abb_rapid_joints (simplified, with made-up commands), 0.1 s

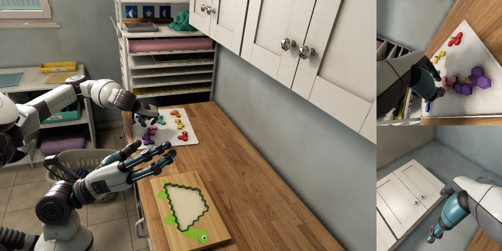R joints 75 26 4 141 13 -65 95, 666 -255 410, 78 60 19, 49 -77 42, 119, tips 21 -14 152, 30 130 154, 6 130 155. L joints 122 68 -75 124 46 -105 54, 681 415 64, -6 44 -90, -95 -29 -8, 10, tips 21 -37 153, 23 -80 155, 8 -55 93. Torso joints 292. Camera 653 -772 803, 17 83 -53, 98 -17 5
T_ROB_R: MoveAbsJ [74.7,25.6,4.3,140.7,12.9,-64.8,95.1], v10, fine, tool0;
T_ROB_R: g_MoveTo 119.0;
T_ROB_R: Set_thumb [21.3,-13.6,151.9];
T_ROB_R: Set_index [30.0,129.6,153.6];
T_ROB_R: Set_middle [5.7,130.3,154.5];
T_ROB_L: MoveAbsJ [121.6,68.1,-75.2,124.1,46.0,-105.3,54.1], v10, fine, tool0;
T_ROB_L: g_MoveTo 10.0;
T_ROB_L: Set_thumb [21.2,-36.8,153.2];
T_ROB_L: Set_index [23.1,-79.9,155.1];
T_ROB_L: Set_middle [8.5,-54.6,93.2];
Set_torso [291.6];

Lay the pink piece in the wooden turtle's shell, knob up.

T_ROB_R: Set_thumb [21.2,-13.5,151.9];
T_ROB_R: Set_index [30.0,129.5,153.6];
T_ROB_L: MoveAbsJ [121.5,68.1,-75.3,124.1,45.8,-105.1,54.0], v10, fine, tool0;
T_ROB_L: Set_thumb [21.2,-37.1,153.3];
T_ROB_L: Set_index [23.0,-80.2,155.1];
T_ROB_L: Set_middle [8.4,-54.5,93.3];
